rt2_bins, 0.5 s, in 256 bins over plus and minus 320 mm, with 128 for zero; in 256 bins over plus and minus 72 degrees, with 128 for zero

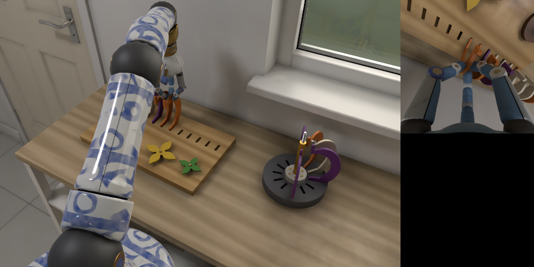R 632 251 145, 2 0 -100, 1 100 0, 9, tips 0 -12 148, 10 7 147, -10 7 147. Base. Camera -86 -306 816, 62 39 -68, 52 -85 -2

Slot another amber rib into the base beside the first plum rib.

0 128 128 134 128 128 128 232 128 136 122 120 123 121 136 123 121 128 128 128
